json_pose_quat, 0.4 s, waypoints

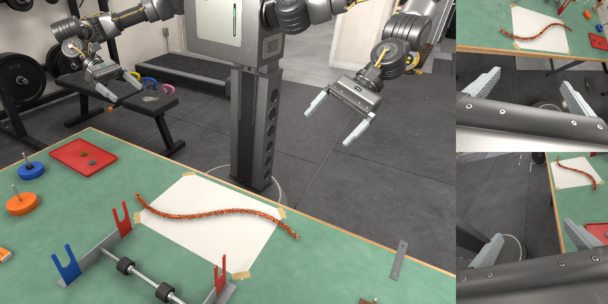R 484 -89 963, -23 83 -50, 96 28 3, 110. L 316 526 985, 67 -29 -68, -15 -95 25, 110. Camera 959 753 1340, -63 -54 -56, -65 76 0
{"right": {"position": [0.484, -0.089, 0.963], "rotation": [0.390, -0.515, -0.698, -0.310], "gripper": 0.110}, "left": {"position": [0.316, 0.526, 0.985], "rotation": [0.148, 0.917, -0.024, 0.370], "gripper": 0.110}}

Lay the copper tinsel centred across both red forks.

{"right": {"position": [0.487, -0.083, 0.961], "rotation": [0.388, -0.521, -0.693, -0.313], "gripper": 0.070}, "left": {"position": [0.321, 0.527, 0.983], "rotation": [0.148, 0.917, -0.038, 0.368], "gripper": 0.070}}
